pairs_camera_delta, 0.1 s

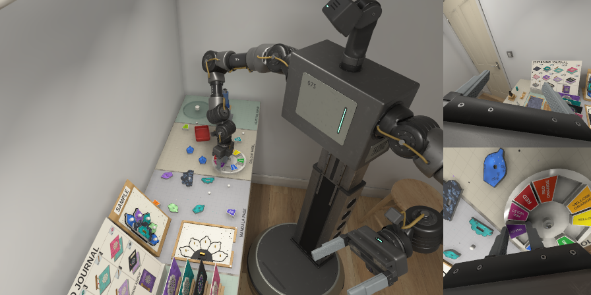R 0 82 1604, -9 79 61, 63 -43 65, 36. L 220 243 632, -92 36 -16, -27 -27 92, 110. Base. Camera 1199, 0 -73 -69

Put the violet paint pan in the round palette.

R: position x=+1 y=+0 z=+3 rotation rx=+1.6 ry=+1.1 rz=-1.2 grip=-8 | base forward=+0 left=+0 turn_left=+0.0
